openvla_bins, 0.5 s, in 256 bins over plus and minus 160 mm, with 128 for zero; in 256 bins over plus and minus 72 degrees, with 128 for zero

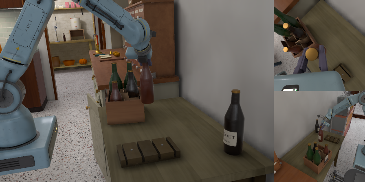R 51 -120 1037, 28 50 82, 94 4 -34, 27. Base. Camera 467, -6 -96 -27

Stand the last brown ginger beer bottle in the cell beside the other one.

90 97 174 126 95 119 5 128 128 128
